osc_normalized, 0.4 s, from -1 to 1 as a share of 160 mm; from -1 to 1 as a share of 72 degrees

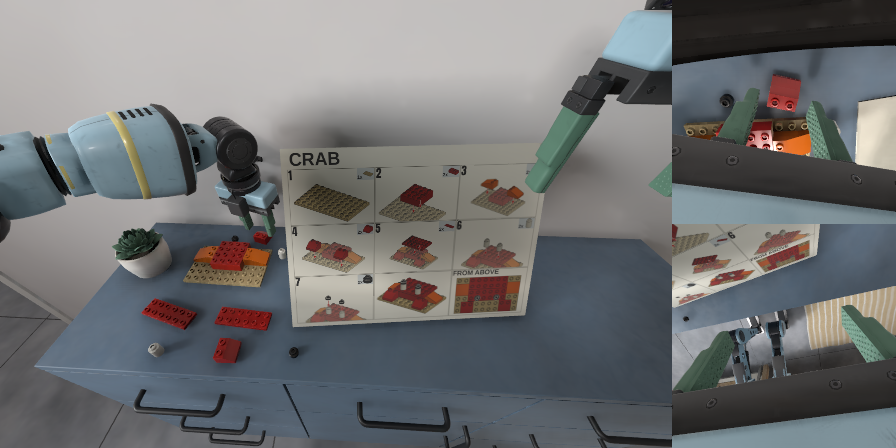R 458 -242 307, 0 0 -100, 0 -100 0, 110. L 647 197 43, 7 -2 -100, -31 -95 -1, 50. Base. Camera 243 4 438, 73 4 -68, 5 -100 0

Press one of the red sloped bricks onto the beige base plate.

[0.000, 0.000, 0.000, 0.000, 0.000, 0.000, -1.00, 0.001, 0.002, -0.111, -0.003, -0.001, 0.001, 0.10, 0.000, 0.000, 0.000]
